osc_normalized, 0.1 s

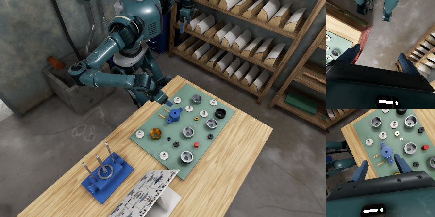R 367 -412 192, 28 48 -83, 86 -51 0, 74. L 271 98 273, 0 0 -100, 0 100 0, 110. Base. Camera 599 -1000 937, -23 56 -79, 91 41 2

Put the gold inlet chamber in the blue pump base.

[0.003, -0.129, -0.057, 0.048, -0.053, -0.257, -0.35, 0.000, 0.000, 0.000, 0.000, 0.000, 0.000, -1.00, 0.000, 0.000, 0.000]
